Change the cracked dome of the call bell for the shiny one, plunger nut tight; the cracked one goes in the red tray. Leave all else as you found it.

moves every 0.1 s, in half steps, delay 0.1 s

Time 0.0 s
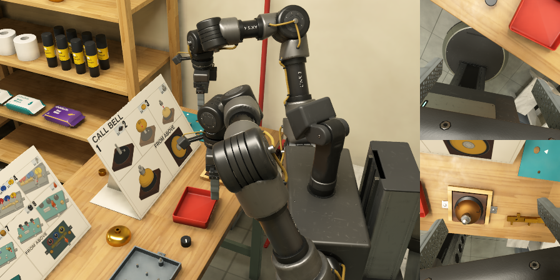C537 R487713586500600500509500600110e552646585 L497714487500600500509500600110e509641420

hold
R500496500 L500496500
R500486500e500486500 L500486500e500486500
R500472500e500472500 L500472500e500472500
R502458499e500458500 L502458499e500458500
R502448499e501452494 L502448499e504454499
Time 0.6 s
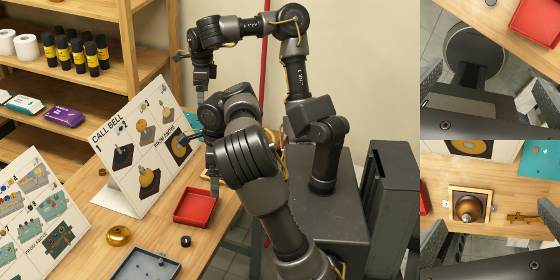C537 R487709587500600500510500600110e552641585 L497710488500600500509500600110e509636421

R500444500e499450493 L500444500e507450499
R500448500e499452496 L500450500e503452500
R500454500e500454500 L500454500e500454500
R500454500e500454500 L500454500e500454500
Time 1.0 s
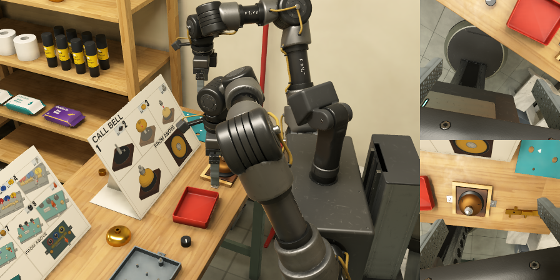C537 R487700586500600500510500600110e552633584 L497701487500600500509500600110e510629420

R500454500e500454500 L500452500e500454500
R502454499e500456500 L500454500e500454500
R500456497e500456503 L502458499e499456498
R499456498e498456501 L499458498e499456498
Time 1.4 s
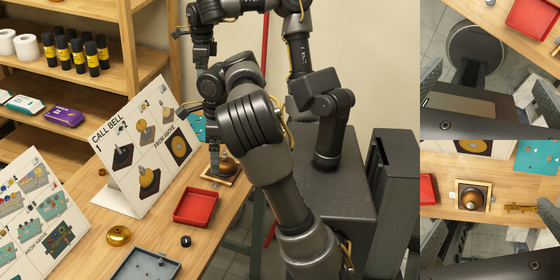C537 R488690586500600500510500600110e552622584 L497691488500600500509500600110e510617421

R500458500e498456501 L499456498e497456500
R500456500e500456500 L500454500e500456500
R500456500e501456502 L500456500e500456500
R500464500e501460507 L500464500e494458499
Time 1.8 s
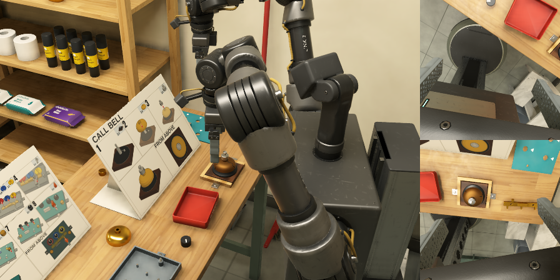C537 R487681586500600500510500600110e552613584 L497682488500600500509500600110e510609420

R500478500e500470510 L502478499e490470500
L500492500
hold
hold
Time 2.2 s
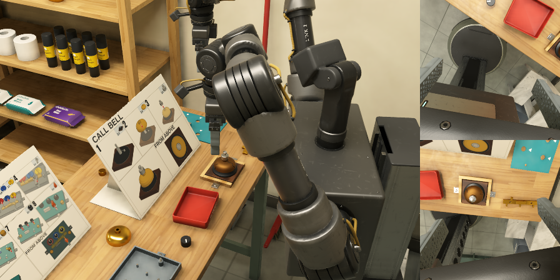C537 R487677586500600500510500600110e552609586 L497678487500600500509500600110e509605421

hold
hold
hold
B500500495
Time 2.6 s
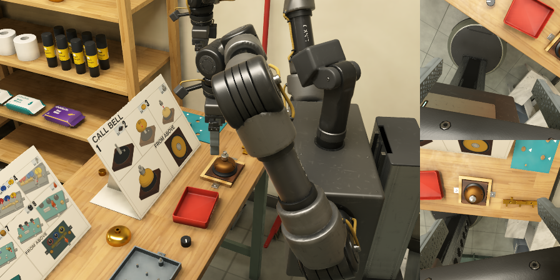C537 R487677586500600500510500600110e552610585 L497678487500600500509500600110e509605420

B499500485
B497500472
R505498503 L504498502 B496500460
B495500450
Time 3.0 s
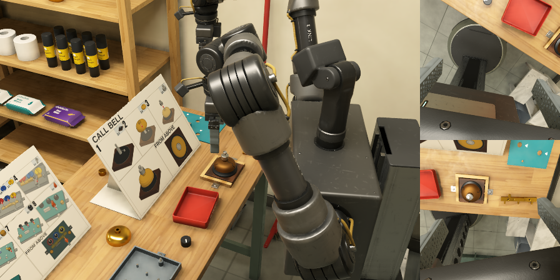C537 R495677591500600500515500599110e562610586 L498678492500600500515500599110e506605425

B494500440
R503500500 L501500502 B493500433
B493500428
B492500424
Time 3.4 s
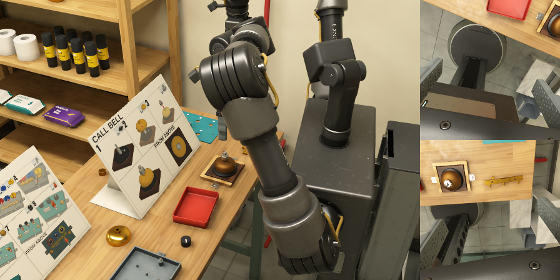C537 R522677603500600500533500594110e588610586 L507678505500600500533500594110e502605439

B492501422
B493501424
B493501426
B493500432
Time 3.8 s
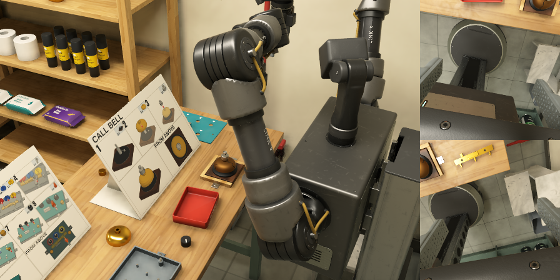C537 R558677611500600500554500584110e618610579 L521678519500600500554500584110e501605455

B494500439
B495500448
B495500457
R497500500 B497500469
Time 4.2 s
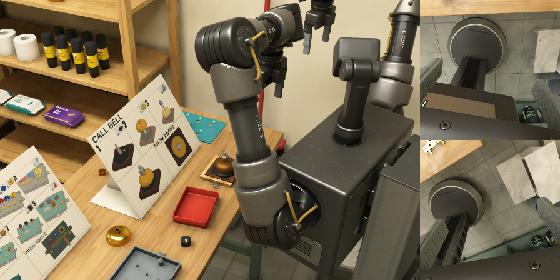C537 R586677611500600500568500573110e638610570 L533678526500600500568500574110e502605467

R496500498 B498500482
R494500499 L496500498
R494500499
hold
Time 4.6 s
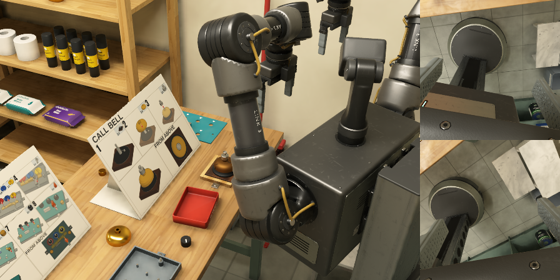C537 R593677610500600500571500570110e642610568 L537678528500600500571500570110e503605469

hold
hold
L482516497500492500460
L459534495500486500460
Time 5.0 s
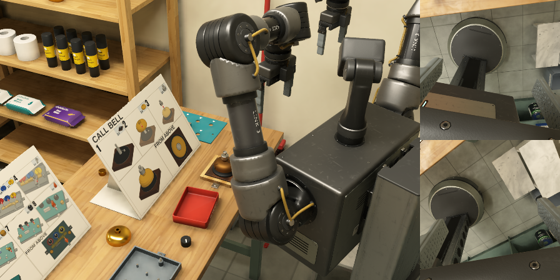C537 R592677610500600500571500570110e641610568 L536678528500600500571500571110e501605469

L431556492500482500460
L417566490500482500460
L410574488500480500460
L413572488500480500468
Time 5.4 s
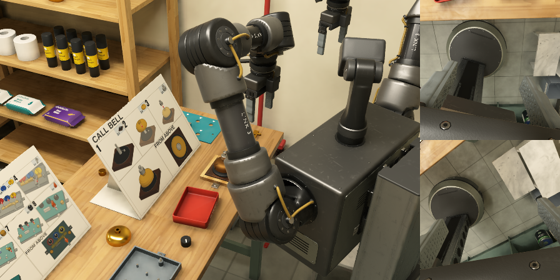C537 R592677610500600500571500570110e641610568 L523690526500600500562500579063e487611470

L413574488500482500500
L413574488500482500500
L413574488500482500500
L410574488501480502500
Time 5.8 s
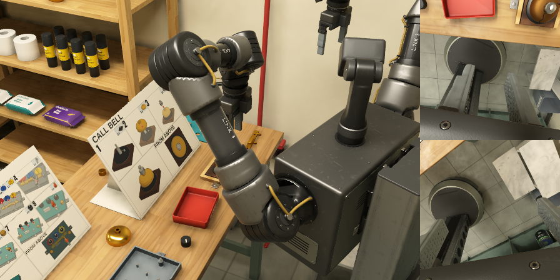C537 R592677610500600500571500570110e641610568 L505705524501600500551500586038e472619469

L410574488501480502500
L413572488500482500500
L413572488500482500500e450544492
L413574488501482502500
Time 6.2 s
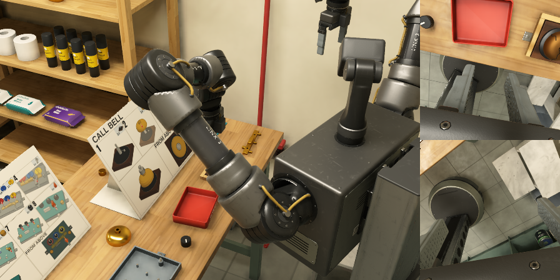C537 R592677610500600500571500570110e641610568 L490718522501600500540500591038e463627468

L413574488500480503500
L416572489500482500500
L426560491500482500500
L442548493501482502500
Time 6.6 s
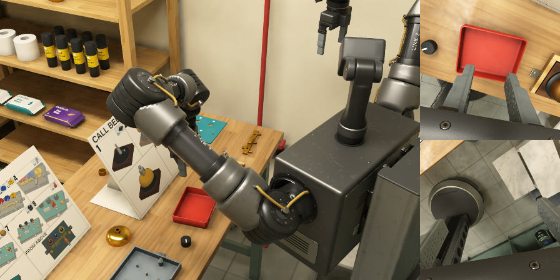C537 R592677610500600500571500570110e642610568 L471734519501600500527500596038e451639465

L468526495501488502500
hold
hold
hold
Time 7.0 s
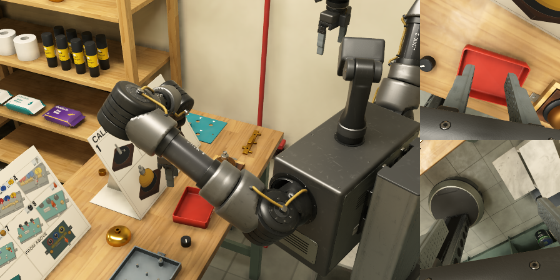C537 R592677610500600500571500570110e641609568 L465739518501600500520500598038e449642464

hold
hold
R518502506499506506460 L500500500
R540508514497512513460
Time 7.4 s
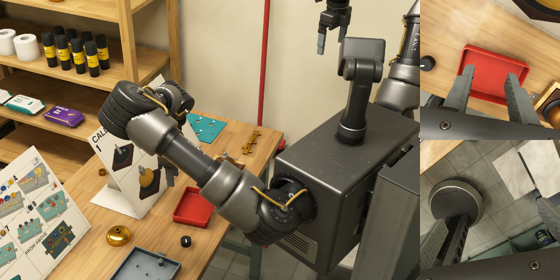C537 R592677610500600500571500570110e643610568 L465739518500600500520500598038e449642464

R563518523495518522460e581534498
R575528529492520528460e597546495
R574538527490522532473e601556497
R565548522488522530500e601570503
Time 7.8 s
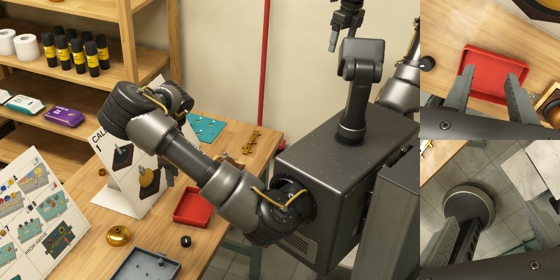C537 R605681615484599496578515561065e661619568 L465739519500600500520500598038e449642464

R551560518487520531500e595586512
R538568515484516531500e585590516
R521578514483512532500e573594520
R508586509481510531500e561602527
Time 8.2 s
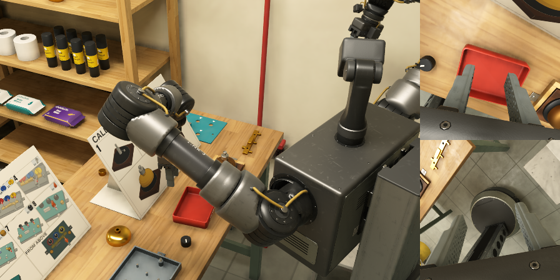C537 R614693618462592490579538547060e678636571 L465739518500600500520500598038e449642464

R484592503478506531500
R463592499478502531500
R441588494480496529500
R427582490480492526500
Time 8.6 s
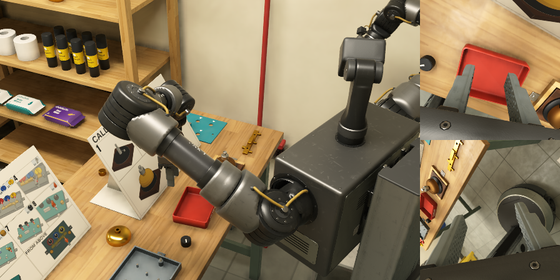C537 R612709619445581480571558539060e685654577 L465739518500600500520500598038e449642464

R416570483481488524500
R408560479484488521500
R402548475487486519500
R399540469487484516500e438650569
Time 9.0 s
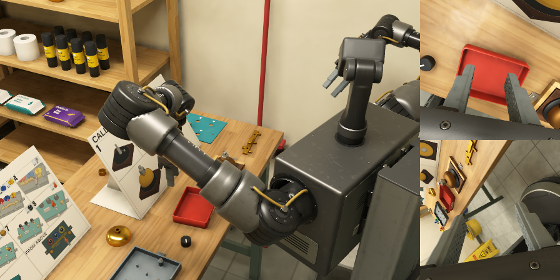C537 R593725616433566465556575534060e681681591 L465739518500600500520500598038e449642464

R397532466487480513500e419632562
R393522461492478512500e415588557
R395516457495478509500e420548547
R398512451496478508500e422532541
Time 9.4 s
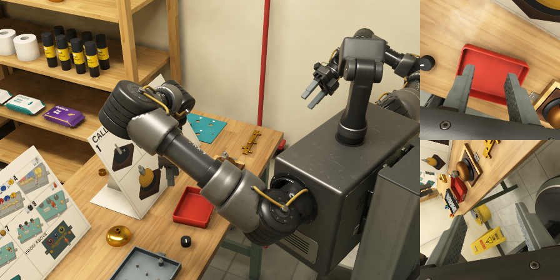C537 R573731608434556451544583535060e665702602 L465739519500600500520500598038e449642464

R401504449498476507500e415520541
R403502445498476504500e411512539
R403498442501476502500e405506536
R408496438504476502500e404498534
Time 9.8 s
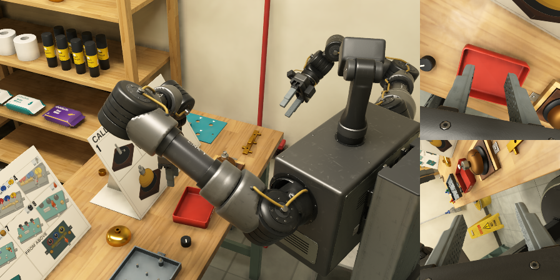C537 R553733598441553439535585540060e646704610 L465739519500600500520500598038e449642464

R413492434507474502500e398498530
R415490430510472500500e392486523
R418490428513472497500e390468520
R424490426515472496500e387458517
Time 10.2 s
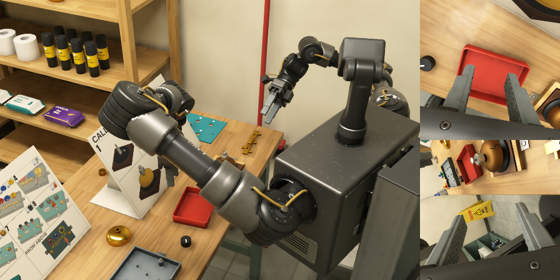C537 R535731585453557432526582550060e625701615 L465739519500600500520500598038e449642464

R428490422519470495500e387446507
R434492422523470494500e383438500
R442494429526472491500e386426490
R452496436528476490500e395430485
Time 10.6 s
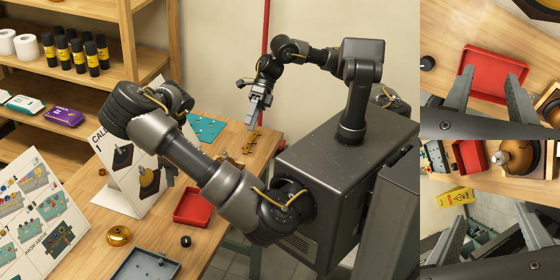C537 R523730571467566432519575564060e608693616 L465739519500600500520500598038e449642464

R461500446531478490500e404428478
R468502454532480492500e409426468
R474502465535482492500e418420463
R477502472535484492500e427416459
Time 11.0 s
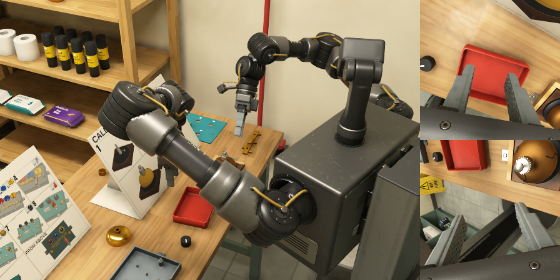C537 R514730559484582445511557582060e584675610 L465739519500600500520500598038e449642464

R483502483536484491500e432414452
R485502491536486491500e440416449
R489502499538490492500e447420445
R491500508538492492500e453424443
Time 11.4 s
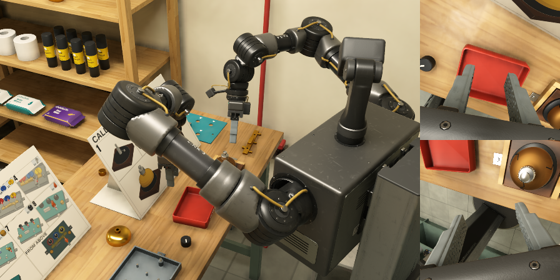C537 R510730556494594466504534594060e572658600 L465739518500600500520500598038e449642464

R493496516539492494500e457432442
R494492521539494494500e463434439
R494490521533496496500e472442443
R497490518526496497500e480456457
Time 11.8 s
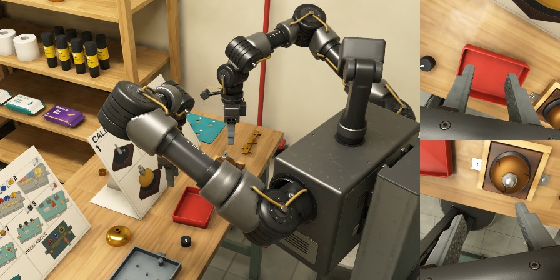C537 R509730558498599488501512599060e566648591 L465739518500600500520500598038e449642464

R499494511e488478476
R499498506504500499500
hold
hold
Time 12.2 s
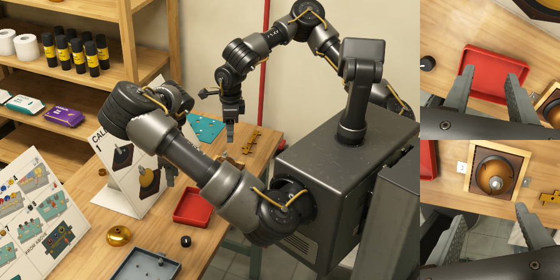C537 R508729561500600500499500600060e563642585 L465739518500600500520500598038e449642464

hold
R497524503500514500480
R492552509500528500500
R486584514500536500500
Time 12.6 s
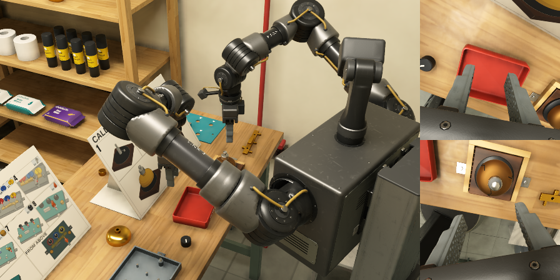C537 R508731561500600500505500600052e561646586 L465739518500600500520500598038e449642464

R484600515500536500500
R489598512500536500500
R495582507500536500500e480560511
R498552501501536502500e489536506
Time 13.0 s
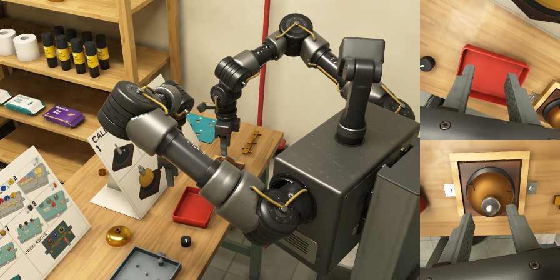C537 R505748564501600500527500596040e557657589 L465739519500600500520500598038e449642464

R500526500501534502460
R502508499501522502500
hold
R500500500
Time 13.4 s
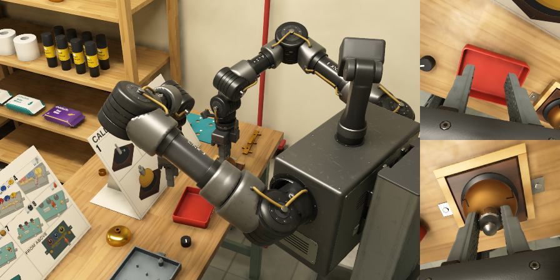C537 R505755564500600500548500588024e556663590 L465739518500600500520500598038e449642464

hold
hold
R500500500500454500500
R500500500500408500500
R500500500500382500500e498476488
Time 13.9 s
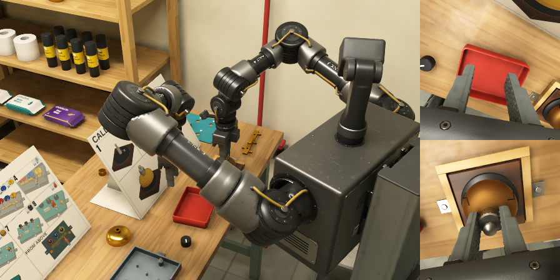C537 R505755564500600500520500598024e556662589 L465739518500600500520500598038e449642464

R500500500500380500500
R500500500500378500500
R500500500500378500500e497472484
R500500500500380500500
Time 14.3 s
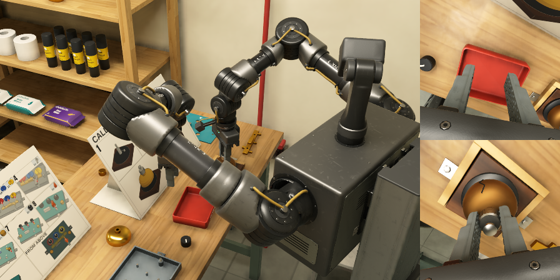C537 R505755564500600500441500581024e555657587 L465739518500600500520500598038e449642464

R500500500500380500500
R500500500500378500500
R500500500500378500500e494474479
R500500500500378500500
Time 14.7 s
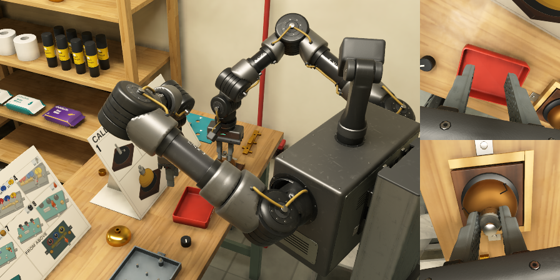C537 R505755564500600500401500511024e555652584 L465739519500600500520500598038e449642464

R500500500500378500500e494488487
R500500500500378500500
R500500500500378500500e498494494
R500500500501378502500e499500498
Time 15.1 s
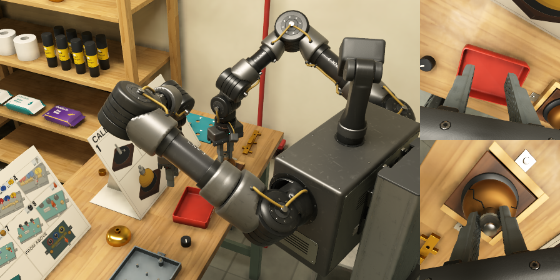C537 R505755564500600500425500433024e554649581 L465739518500600500520500598038e449642464

R500500500501380502500e500502500
R500500500500380500500e500504503
R499500498500378500500
R499500498500378500500e498504501
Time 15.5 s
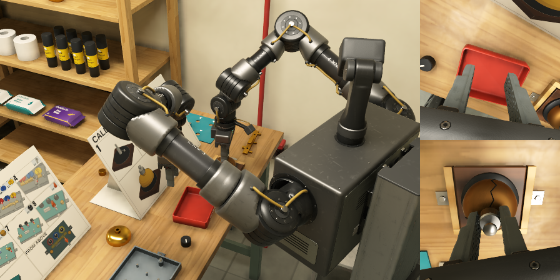C537 R505755564500600500499500400024e554649581 L465739519500600500520500598038e449642464

R499500498500378500500
R500500500500380500500e503502503
R500500500500378500500
R500500500500378500500e501504504
